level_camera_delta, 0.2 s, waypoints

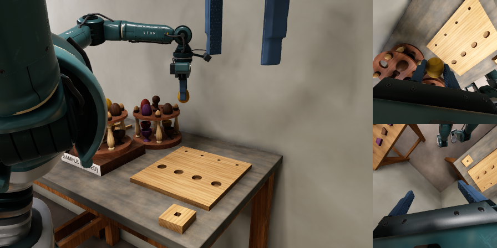R 66 36 390, 0 100 0, -44 0 90, 110. L -12 258 1055, 0 100 0, -7 0 -100, 41. Base. Camera 492, 0 33 94, 100 1 0

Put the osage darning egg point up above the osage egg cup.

R500500500 L480487549500500500490 B500500500
